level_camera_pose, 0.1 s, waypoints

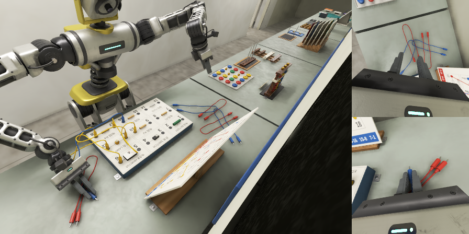R -227 655 298, 70 57 -43, -53 0 -85, 11. L 195 411 819, 45 88 15, 31 0 -95, 37. Base. Camera 1470, 7 67 74, 99 -11 0
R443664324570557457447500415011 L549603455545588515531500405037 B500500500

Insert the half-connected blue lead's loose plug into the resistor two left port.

R443664325569558456447500415000 L549602455546587516531501405037
